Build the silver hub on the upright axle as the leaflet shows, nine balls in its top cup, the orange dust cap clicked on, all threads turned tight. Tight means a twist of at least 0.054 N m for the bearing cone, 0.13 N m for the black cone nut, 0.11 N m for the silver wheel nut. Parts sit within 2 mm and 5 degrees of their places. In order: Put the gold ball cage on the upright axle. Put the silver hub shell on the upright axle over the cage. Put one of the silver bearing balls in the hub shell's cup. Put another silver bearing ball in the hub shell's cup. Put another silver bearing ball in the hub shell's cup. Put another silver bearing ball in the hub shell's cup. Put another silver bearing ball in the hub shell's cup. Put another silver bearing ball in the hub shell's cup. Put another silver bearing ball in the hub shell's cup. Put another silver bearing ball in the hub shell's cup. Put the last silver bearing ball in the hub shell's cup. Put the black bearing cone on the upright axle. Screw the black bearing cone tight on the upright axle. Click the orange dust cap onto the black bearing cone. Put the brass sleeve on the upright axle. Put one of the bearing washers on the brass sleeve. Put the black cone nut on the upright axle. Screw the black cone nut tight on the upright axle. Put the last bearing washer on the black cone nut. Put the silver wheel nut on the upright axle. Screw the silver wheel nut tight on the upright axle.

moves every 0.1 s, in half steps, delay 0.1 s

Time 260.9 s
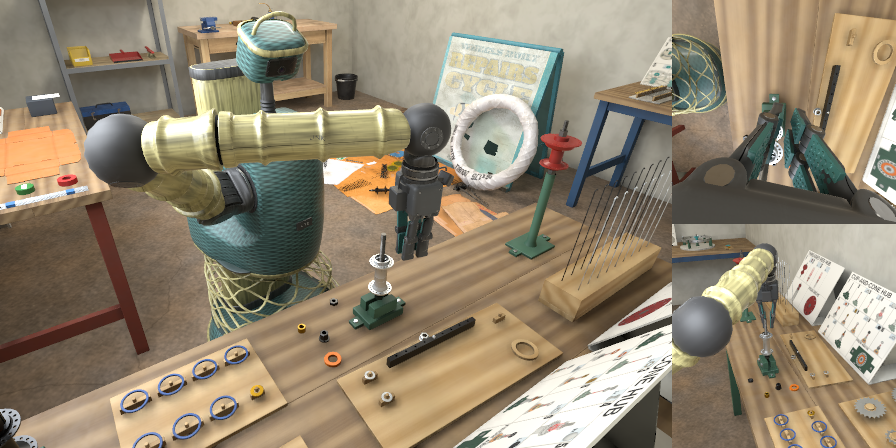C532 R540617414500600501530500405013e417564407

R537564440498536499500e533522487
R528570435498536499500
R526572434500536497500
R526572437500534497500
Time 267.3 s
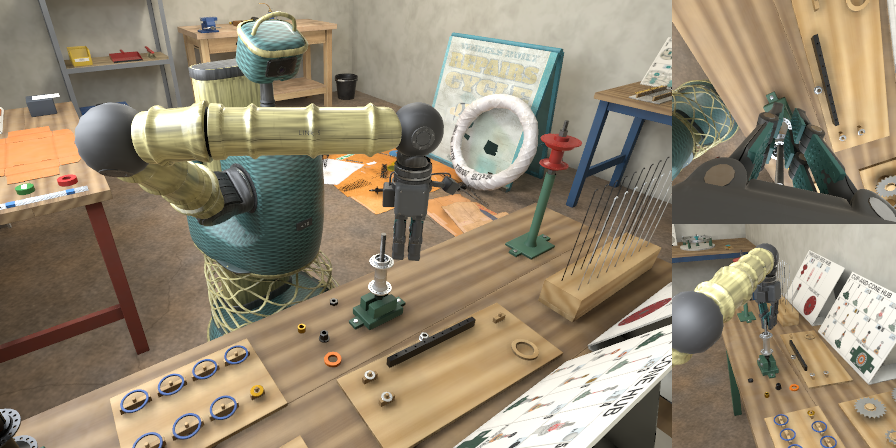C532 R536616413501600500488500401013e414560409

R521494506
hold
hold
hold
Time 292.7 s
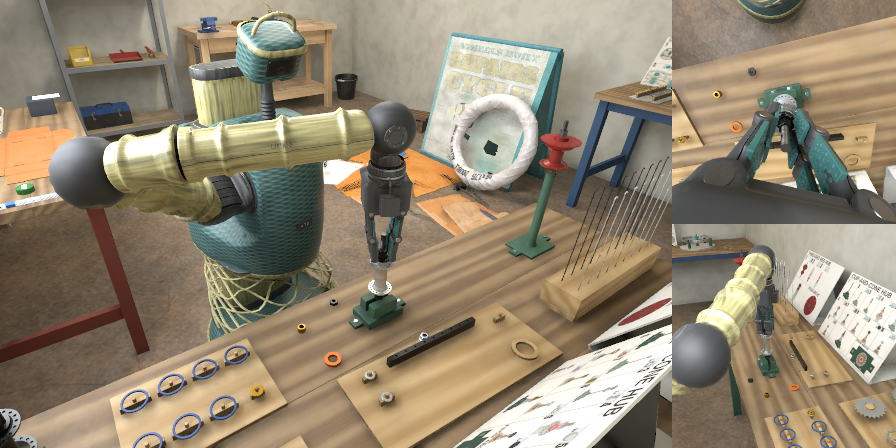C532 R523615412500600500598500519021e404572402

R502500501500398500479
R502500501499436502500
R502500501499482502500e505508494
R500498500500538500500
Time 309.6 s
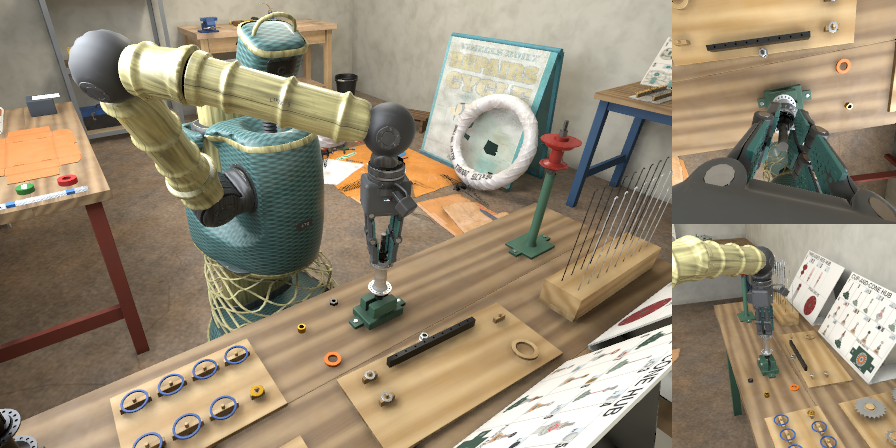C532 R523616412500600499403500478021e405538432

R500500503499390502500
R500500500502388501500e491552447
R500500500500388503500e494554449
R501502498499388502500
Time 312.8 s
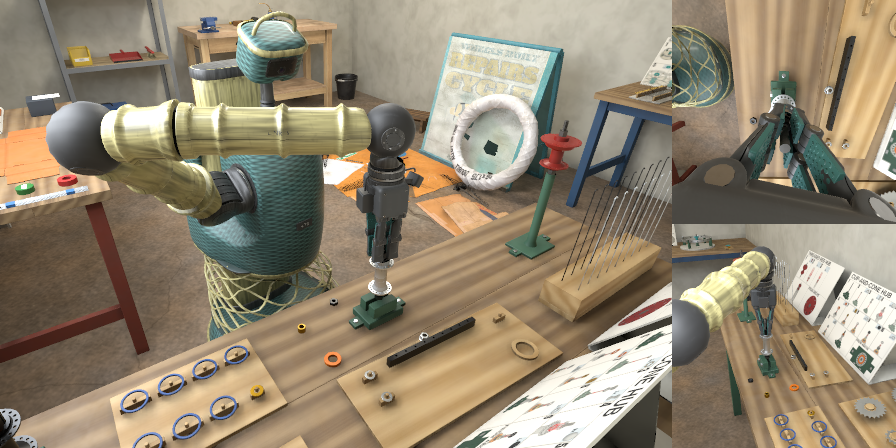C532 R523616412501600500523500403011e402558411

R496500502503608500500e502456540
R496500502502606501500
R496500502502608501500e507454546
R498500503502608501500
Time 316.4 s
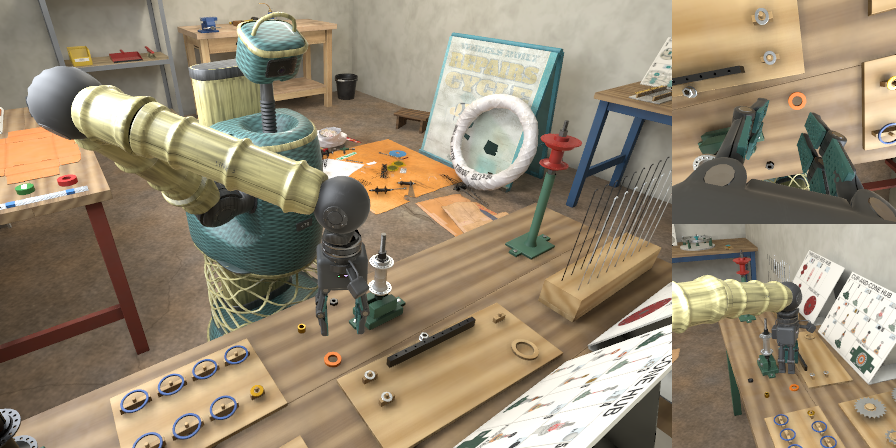C532 R503639386500600500401500488050e391550421

R488532483498480499500
R495512494500490500500
hold
hold
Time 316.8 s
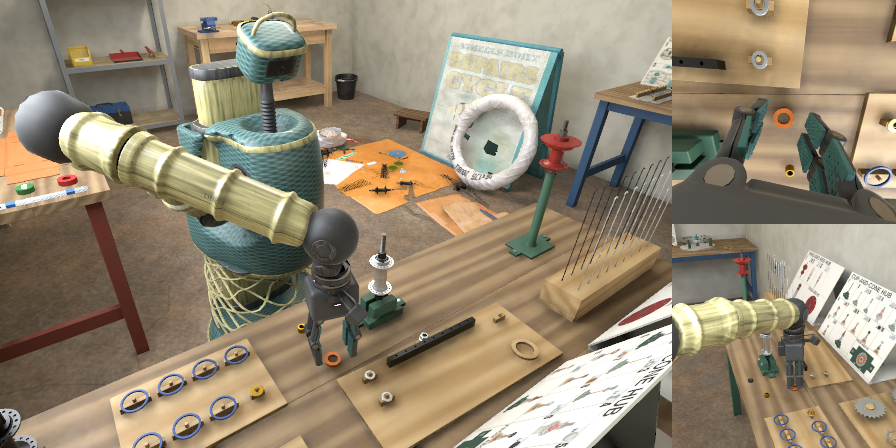C532 R499647381500600500405500469050e388557416

hold
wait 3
R500498503
hold
hold
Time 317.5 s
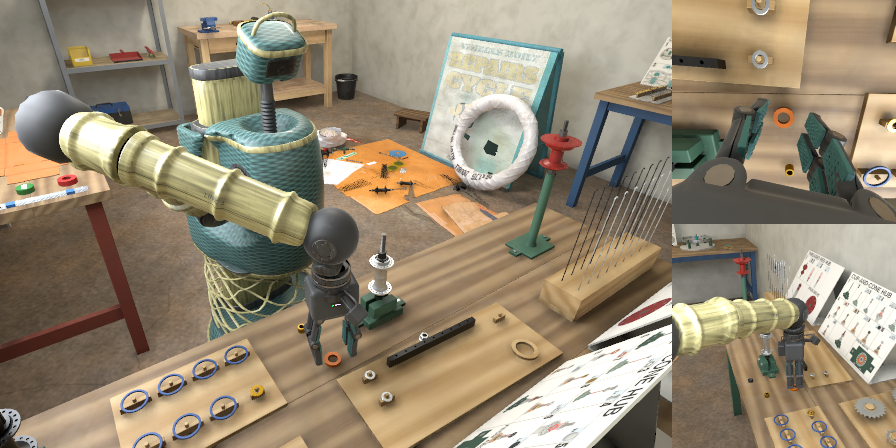C532 R499647381500600500405500469050e388557416

hold
R500516503
R502532504
R502534504
R502524501
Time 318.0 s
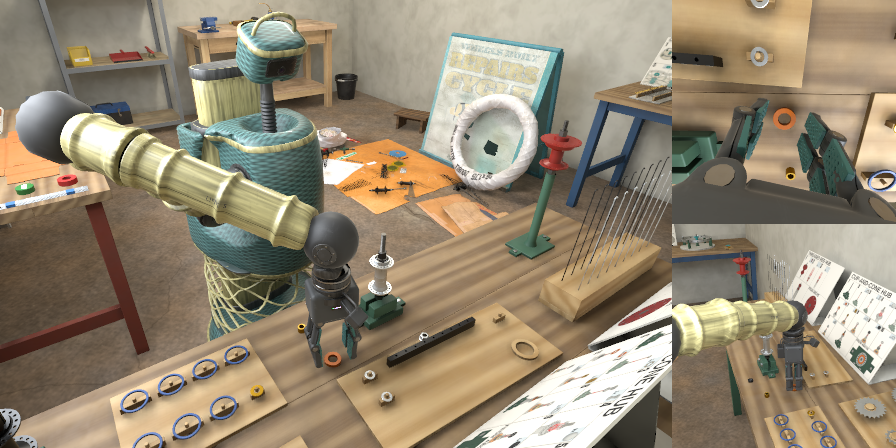C532 R499649382500600500405500469050e389557415

hold
hold
R500500500500500500470
hold
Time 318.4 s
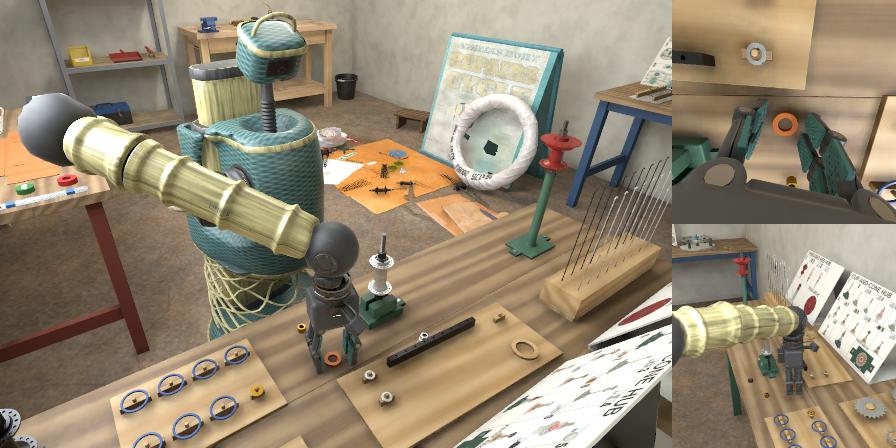C532 R500653382500600500405500469050e389557415

hold
hold
hold
hold
R502480501e495498504
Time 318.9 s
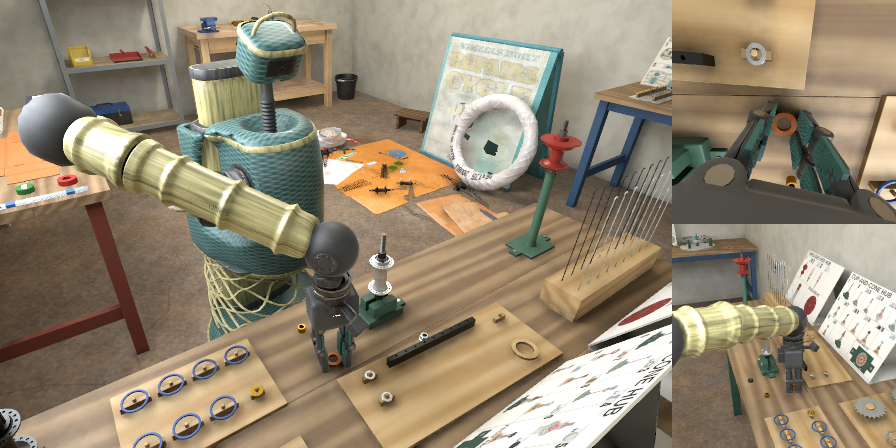C532 R499653382500600500405500469029e389557415

R505456504e494492508
R517430511500496500500e506482515
R536418518500492500500e522474517
R550416524499488502500e536470518
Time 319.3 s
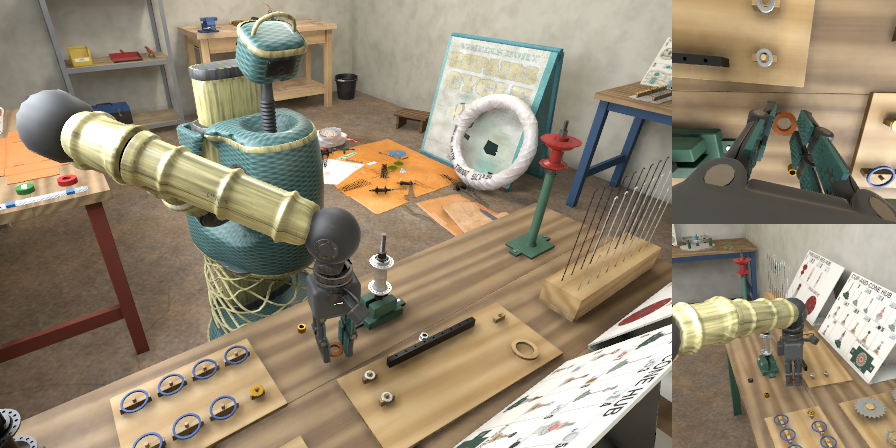C532 R501645383501600500405501468029e389556416

R556420526499486502500e543472516
R559422528500486500500e546474516
R559422528500486500500e546476516
R558422527500486500500
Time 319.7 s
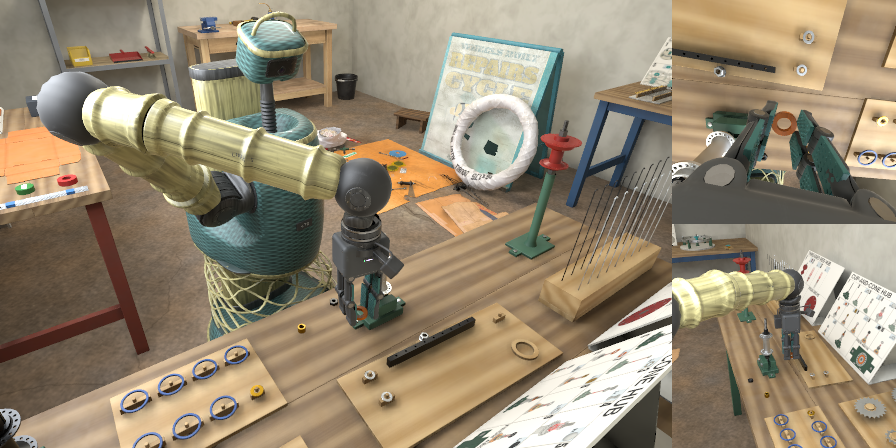C532 R511629387500600499408500461029e398550420

R558422527500486500500
R555422533500484500500
R548426542500484500500e538480519
R527440559500482500500e514484518
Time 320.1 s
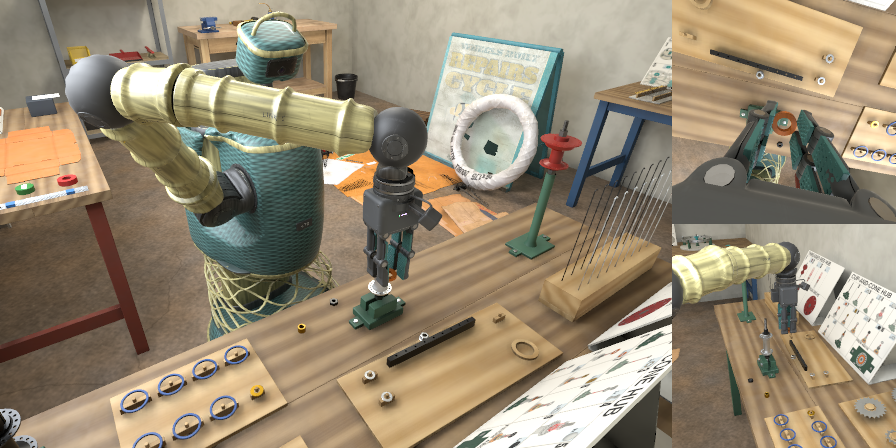C532 R525610394500600500414500450029e408544425

R506460571500484500500e492484519
R492478562501488498500
R488490541501492498500
R492500517
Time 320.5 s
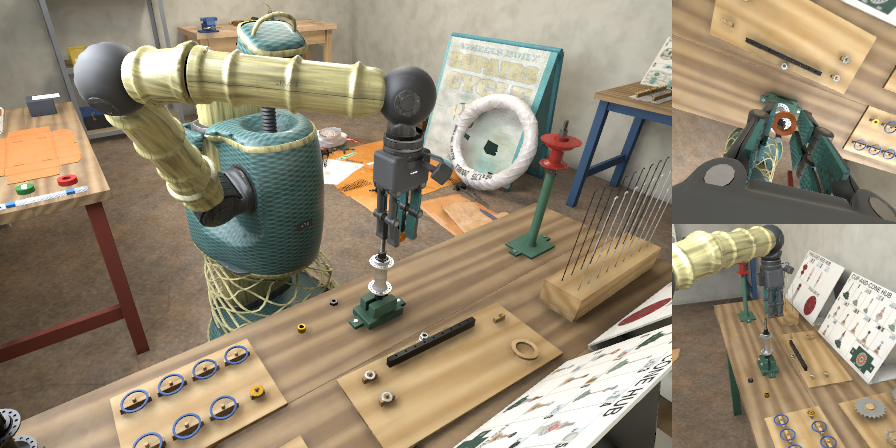C532 R528601407500600499420500440029e409540429

hold
hold
hold
hold
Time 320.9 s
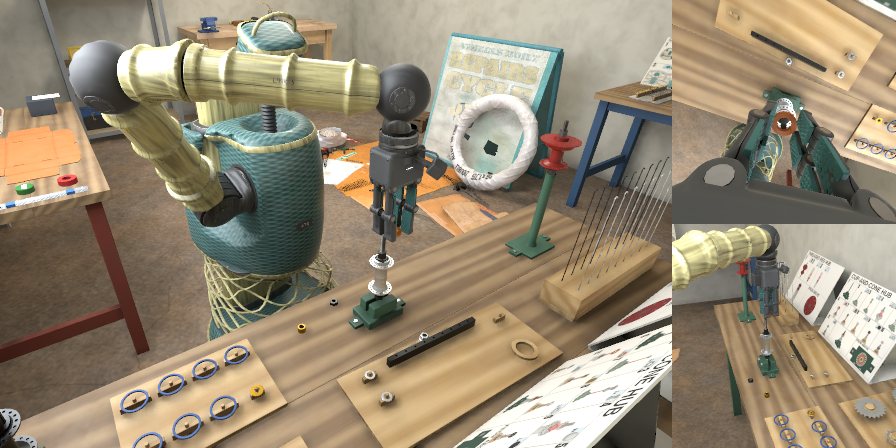C532 R527601409501600500421500439029e407540429

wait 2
R489504511
R480510520
R481528515
R489548507e491512488
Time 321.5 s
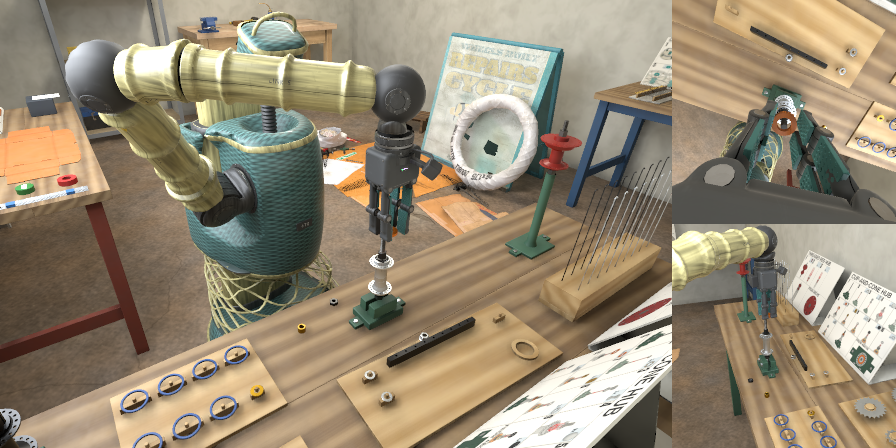C532 R525602411501600500421500439029e405540430

R497550500e499514484
R500536500e501508488
R500518503e502502494
Re501502498
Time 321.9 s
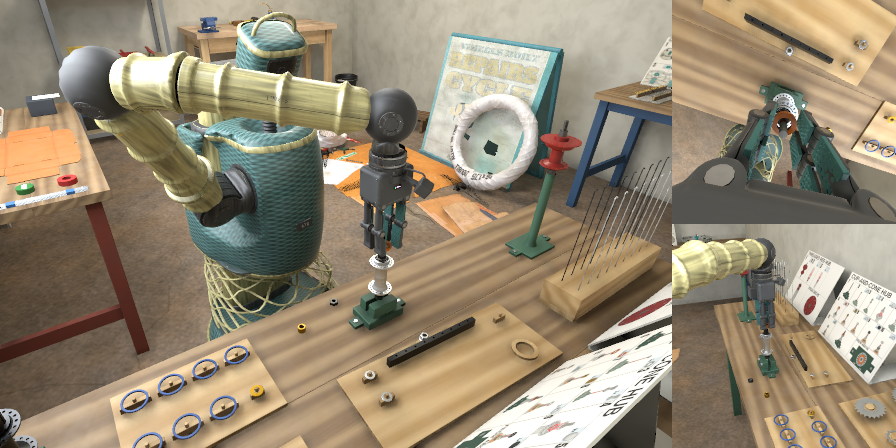C532 R523611412501600500421500439029e403542428

hold
hold
hold
R502504501
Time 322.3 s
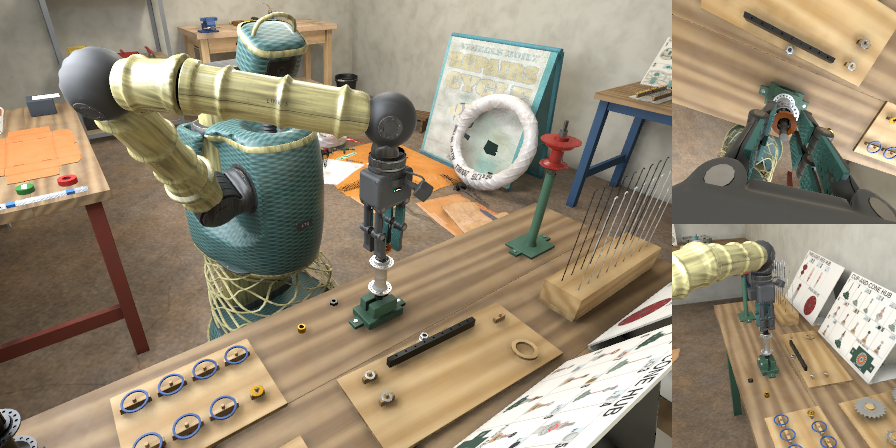C532 R523612412501600500421500439029e403542427

R502510501
R500512500
R500510500
R500512500
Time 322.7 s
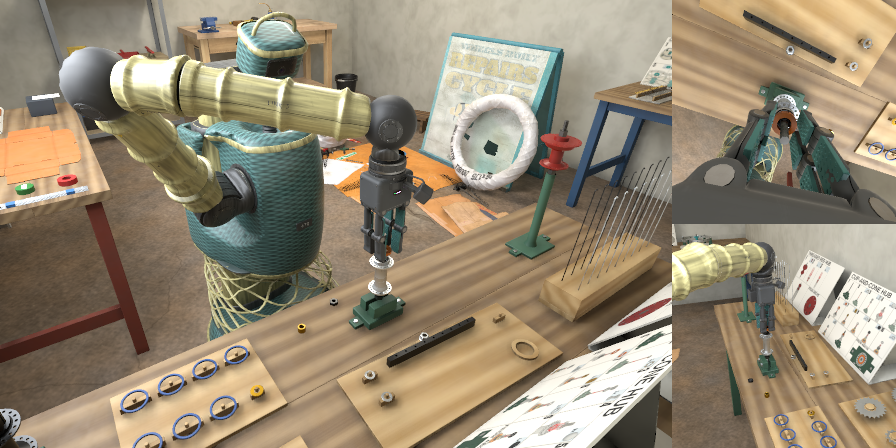C532 R523613412501600500421501439029e404542427

R500516500
R500514500
R500512500
R502512501
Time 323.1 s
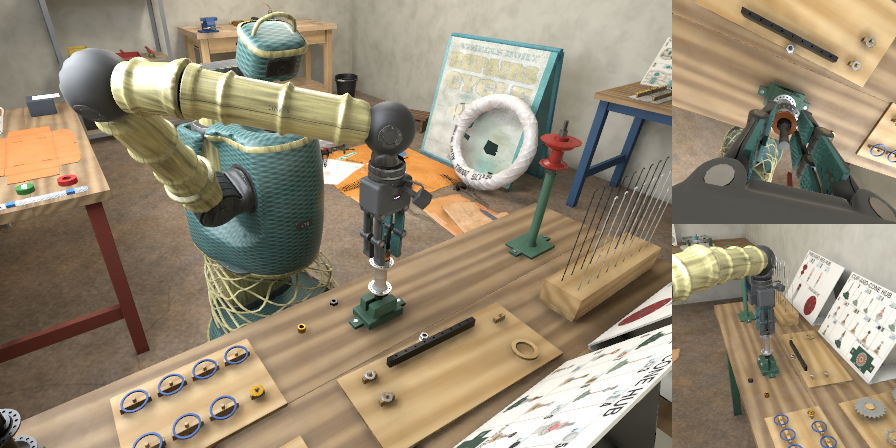C532 R523616412501600500421500439029e404543427

R500510500
hold
R500510500
hold
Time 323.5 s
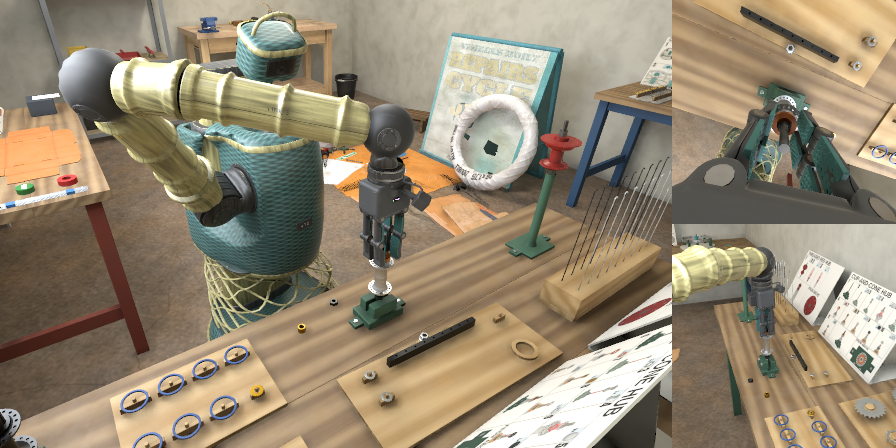C532 R523617412501600499421501439029e404543427

hold
R500500500500500500500
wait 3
R500500500500500500513
hold
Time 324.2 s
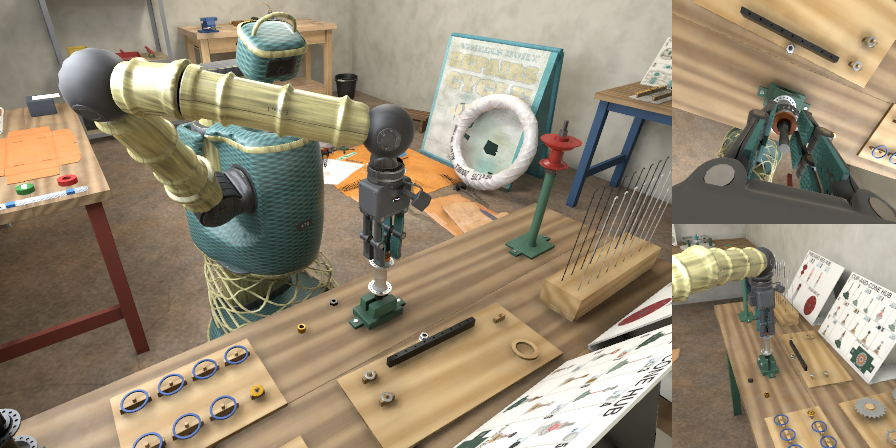C532 R523617412501600499421501439029e403543427

hold
R502500501
R502496501
R502482501500500503500
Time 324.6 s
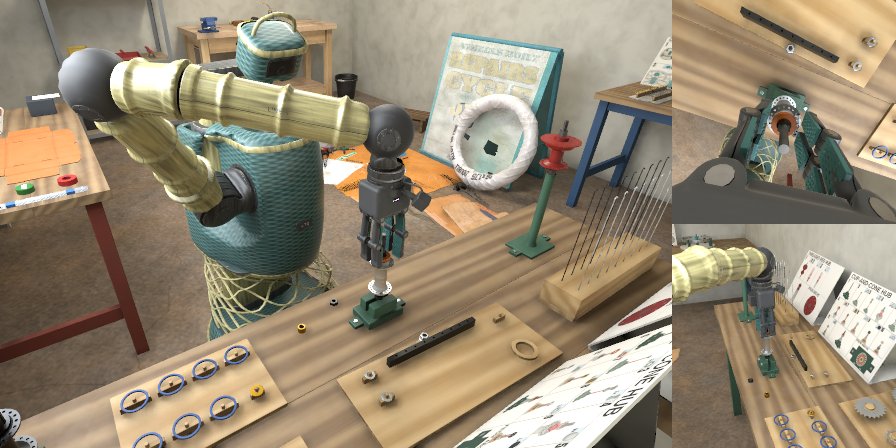C532 R523617412501600499421501439042e403543427

R500460500
R498432499e496488515
R492414494500498500500e489490514
R474424478500490500500e475500503
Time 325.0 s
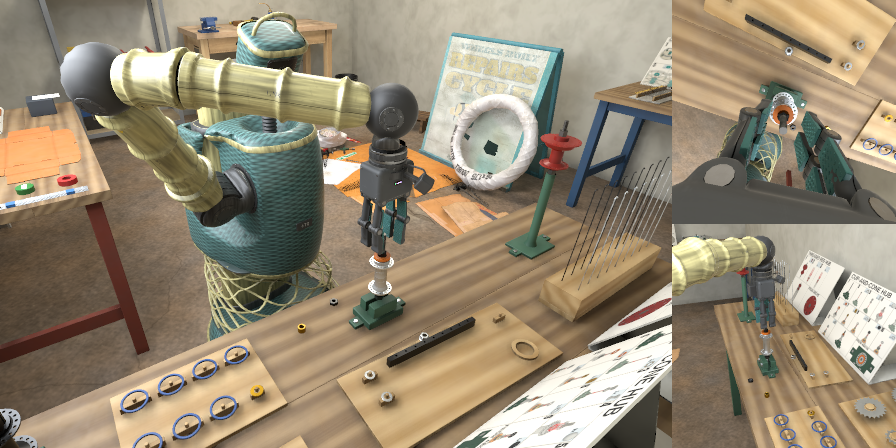C532 R523606412500600500421500439042e404541429

R455456463500480500492e459516488
R444512464500476500500e446530475
R442562477500478500500e441540469
R443586489499478502500e440544466
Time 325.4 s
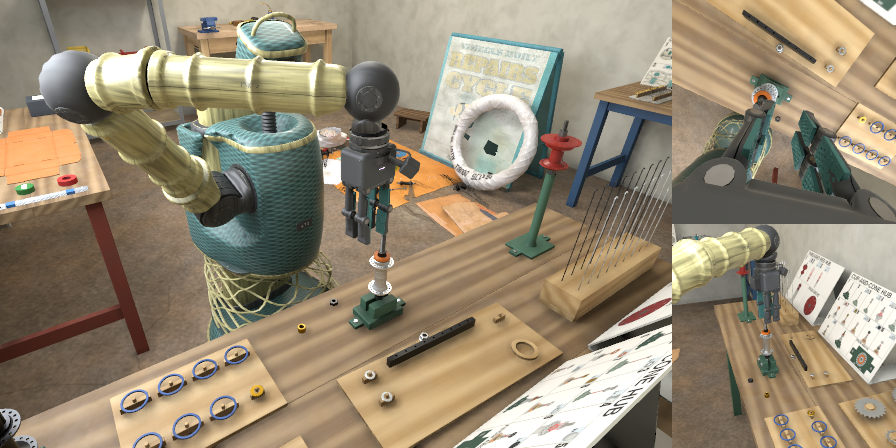C532 R515599406501600500429501430034e395544427

R445586490499478502500e443546469
R443584491500478500500e442548470
R442584490500480500500e441552472
R442584490499480502500e444554474
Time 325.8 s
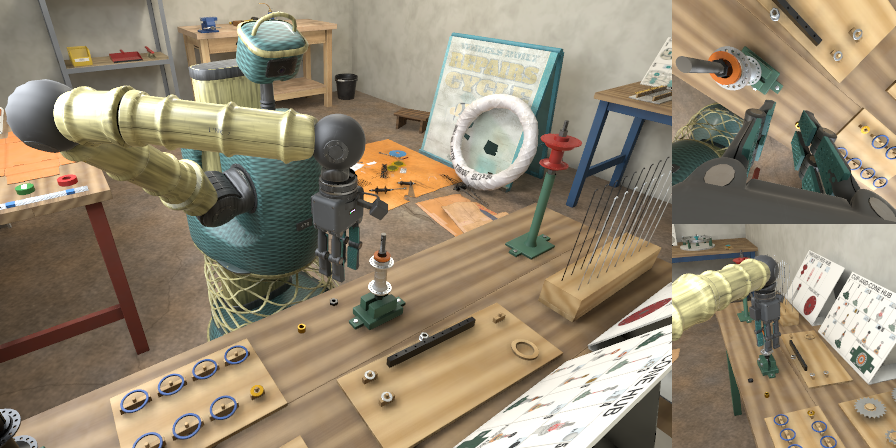C532 R501620403501600500443500418034e383554420

R445584490499478502500
R445584490502478501500
R449576491500482500500
R462558493500486500500e464542485
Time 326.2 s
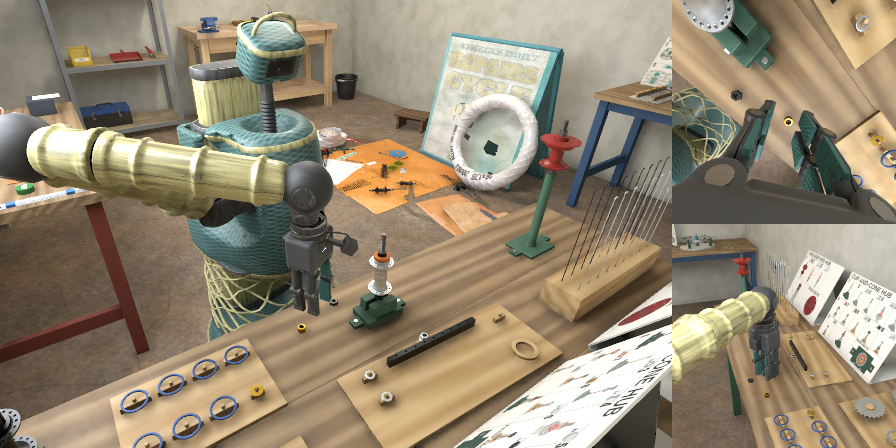C532 R489638401501600500456500410034e370566415

R477536497499490502500e477530487
R488516499
hold
R500498500
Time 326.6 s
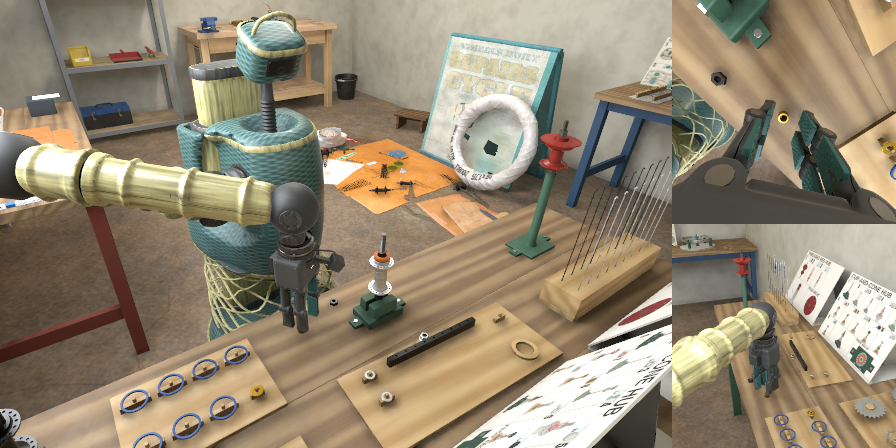C532 R484645400501600500462500408034e365572413

hold
hold
hold
R500510503
R500522503
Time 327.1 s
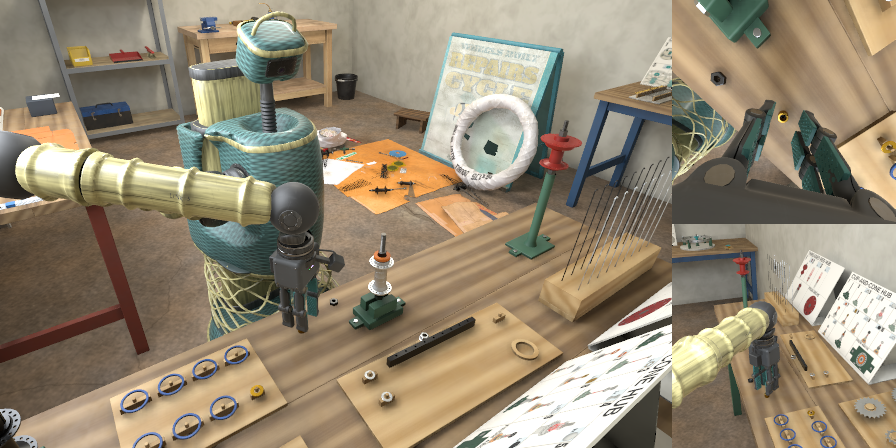C532 R484645400500600500461500408034e365572413

R502530501
R502530501
R502522501
R499512502
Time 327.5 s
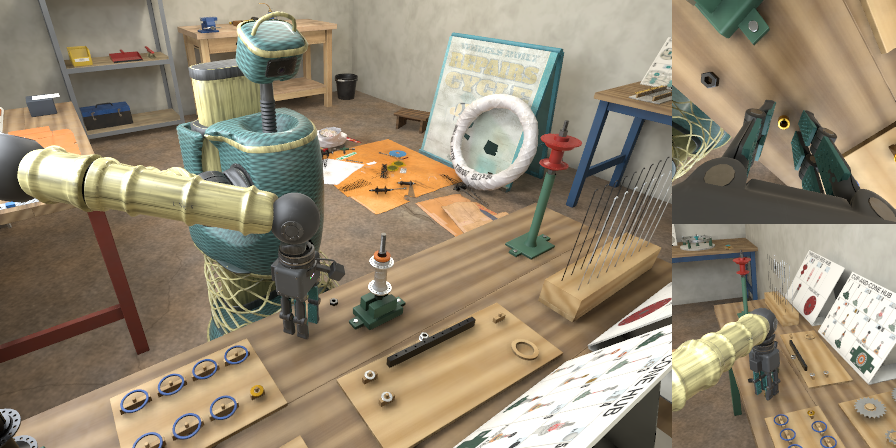C532 R484650400500600500461500408034e365573412

hold
R500502500
R503500500500500500473
hold
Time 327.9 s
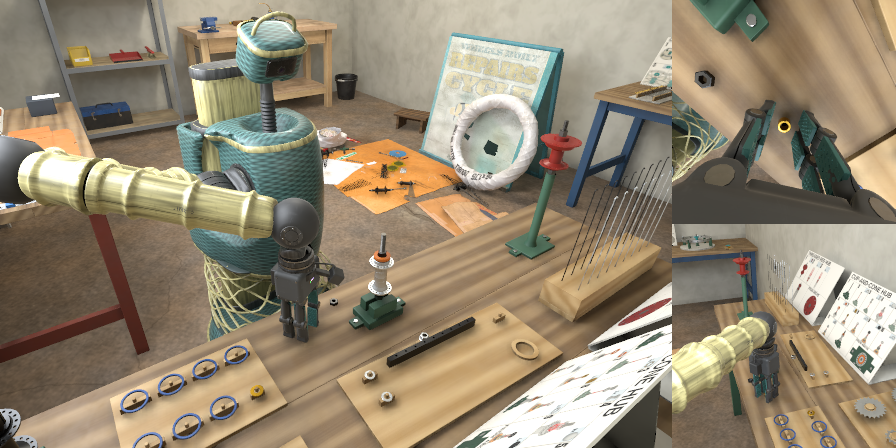C532 R484653400500600500461500408034e365574411

hold
hold
hold
hold
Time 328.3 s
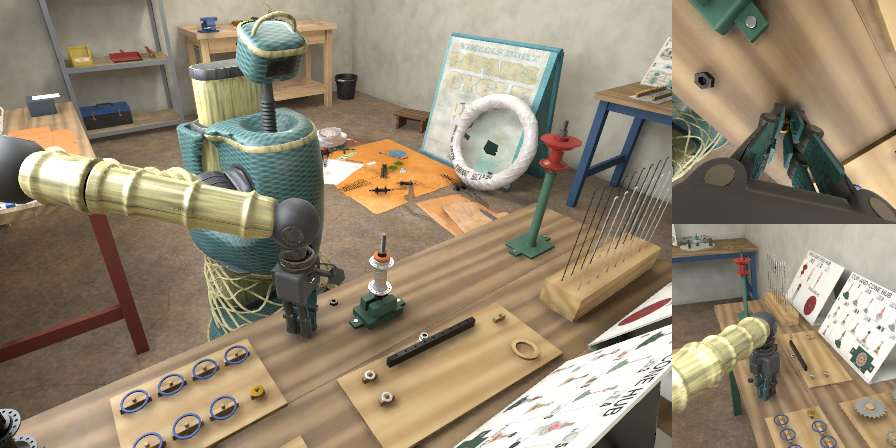C532 R484653400500600500461500408011e366574411

R499500502500500500496
hold
hold
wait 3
R502476501
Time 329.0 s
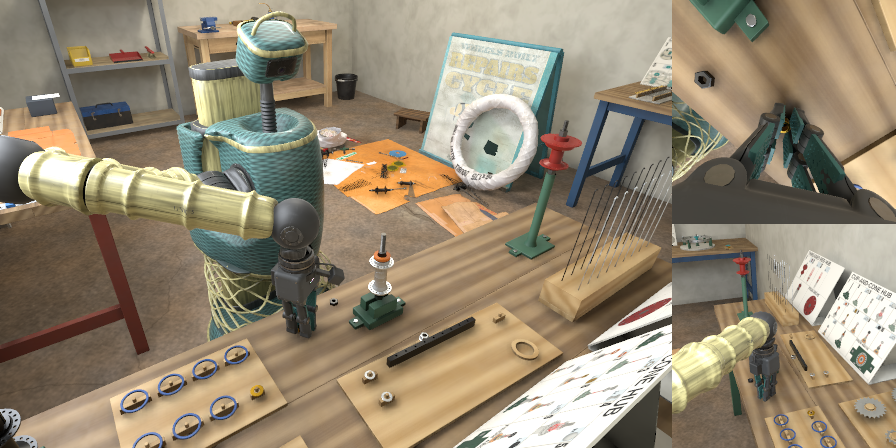C532 R484653400500600500461500408010e365574411

R506450502500498500500e498490509
R519424508500494500500e511476511
R533412510500488500500e527462514
R546406513500484500500e542454515
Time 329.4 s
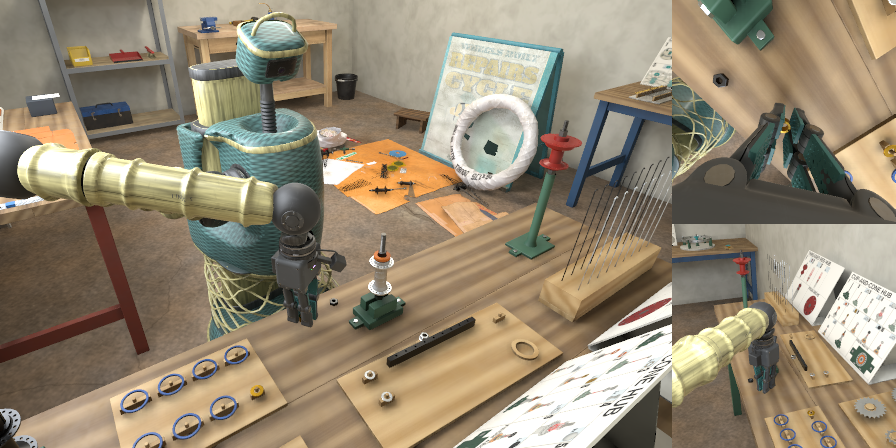C532 R486644401501600500463500407010e366571413

R552408515500484500500e549456512
R553410516500482500500e553456513
R553410516500482500500e553458513
R553410516500482500500e555460515
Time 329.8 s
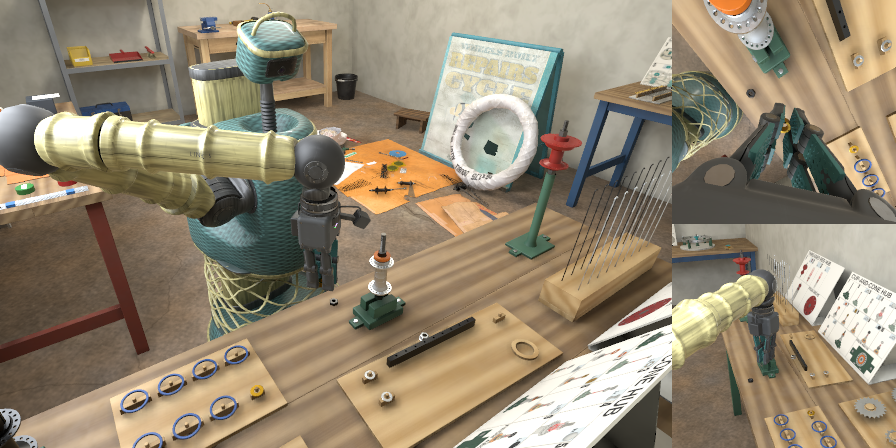C532 R495626403501600500473500404010e376561416

R555414515500482500500e556462516
R561416517500482500500e562464515
R568426520500480500500
R580454521500478500500
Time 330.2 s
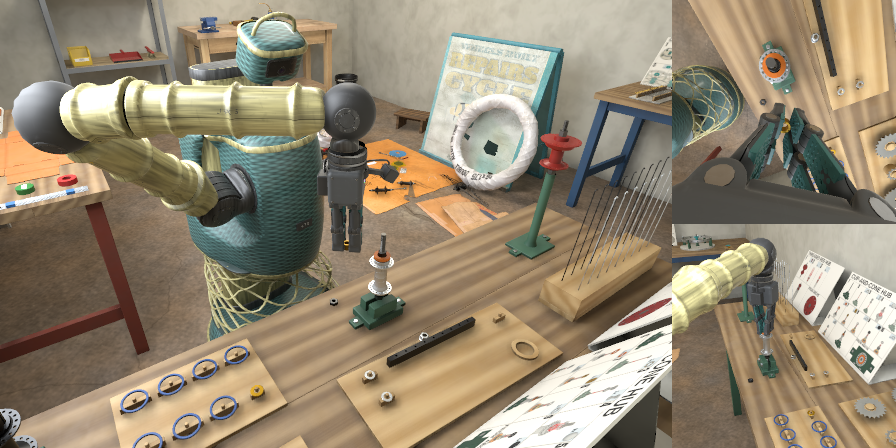C532 R508605407501600500488500401010e388553419

R585484521500480500500
R569504516500486500500e565492498
R546510513498492499500e541500494
R519508505500496497500e516502495
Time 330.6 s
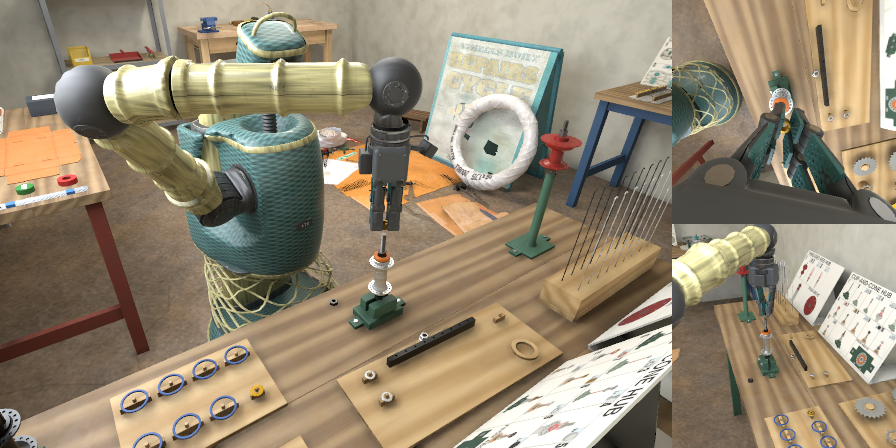C532 R525599411500600500502500400010e404548421

R506502502e503502500
Re500502500
hold
hold
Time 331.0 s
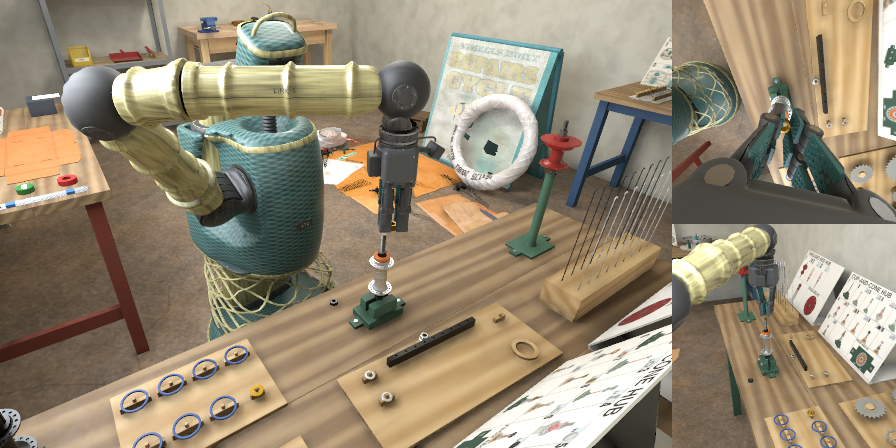C532 R527600412501600500504500400010e406548420

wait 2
R497500500
R493502502
R490502503
R489502501
R489504501
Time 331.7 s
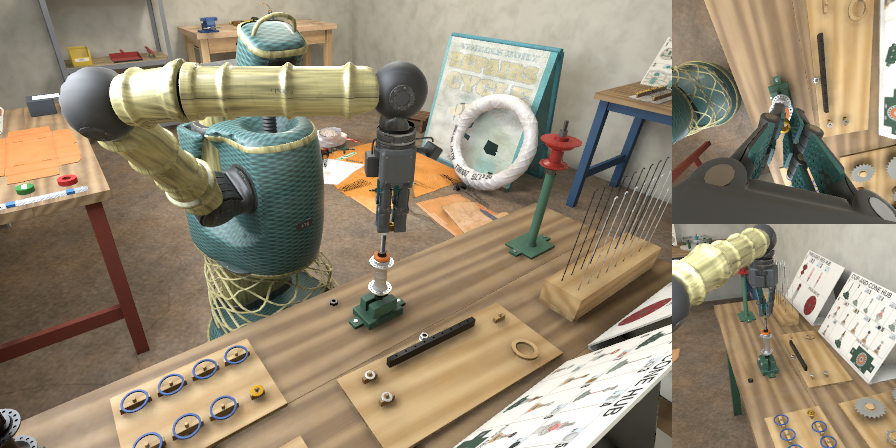C532 R526600412501600500504500400010e405549420

R489504501
R492504501
R496506502
R499510502
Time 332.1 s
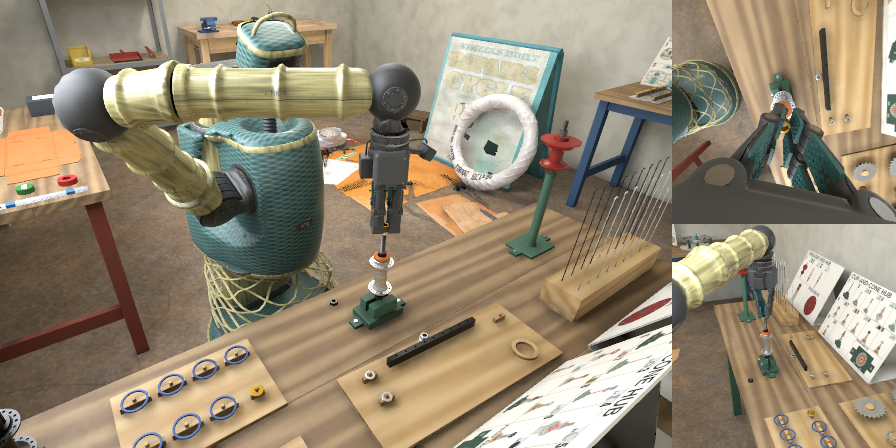C532 R524601412501600500504500400010e403549420

R500512500
R500512500
R502512501
R502512501
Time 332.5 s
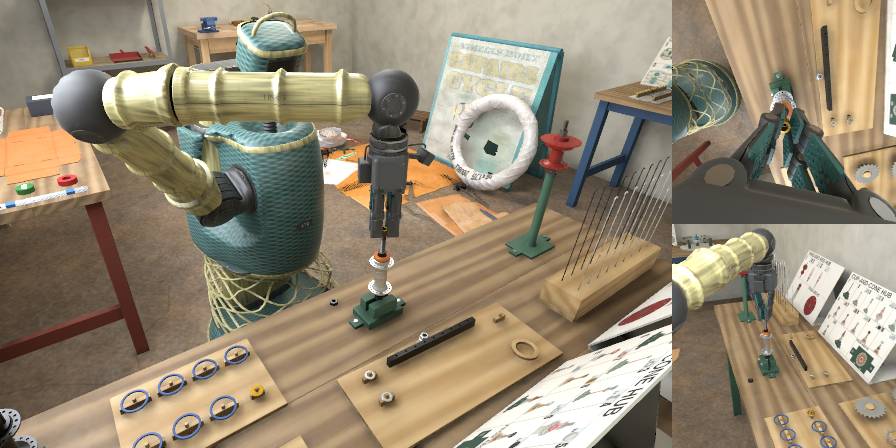C532 R523603412501600500504500400010e402549420

R500512500
R500510500
R500510500
R500510500
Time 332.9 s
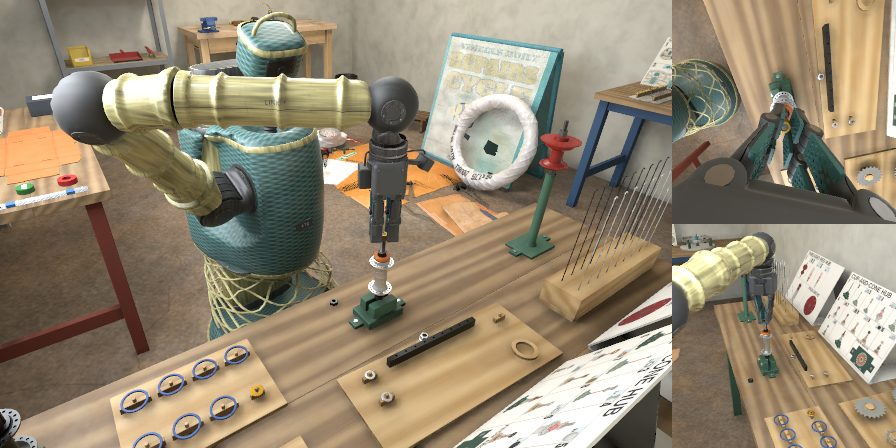C532 R523606412501600500504500400010e402550419

R500510500
R500510500
R502512501e501506493
R502512501e501506493
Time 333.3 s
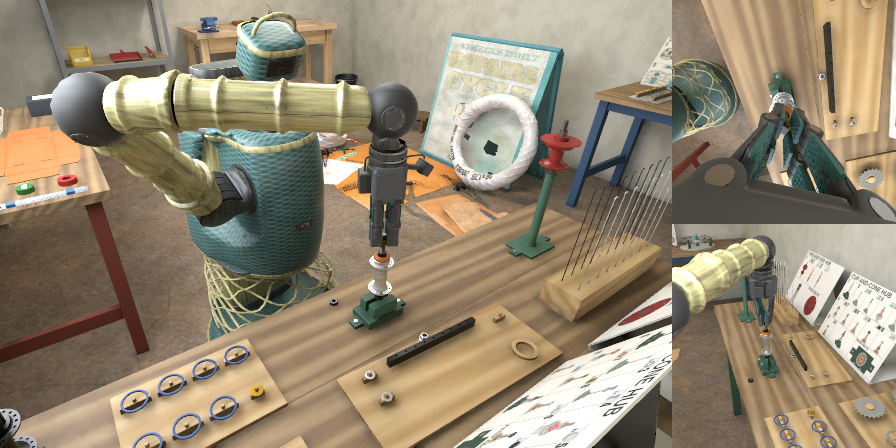C532 R523608412501600500504500400010e402550419

R500512500e501504496
R500510500e500504497
R500510500e500504497
R500510500e500504497
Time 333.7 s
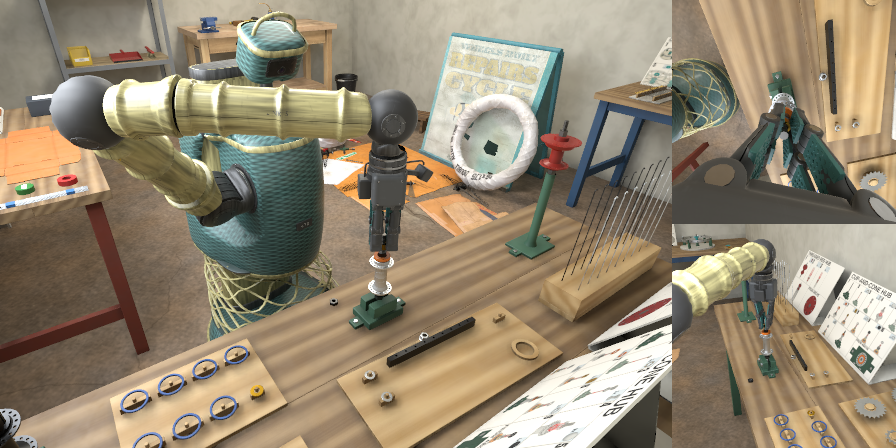C532 R523611412501600500504500400010e402552418

R500510500e501504496
hold
R500502500
hold
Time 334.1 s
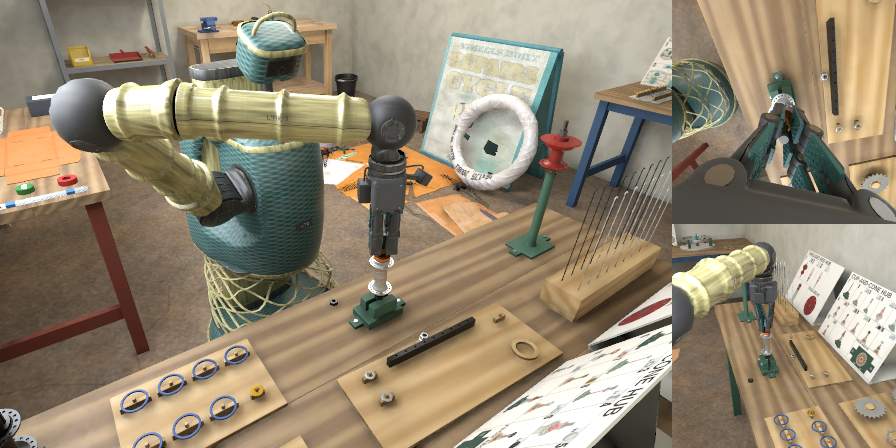C532 R523613412501600500504500400010e402552417

hold
R502502501499500502514
hold
R500500500500500500500
hold
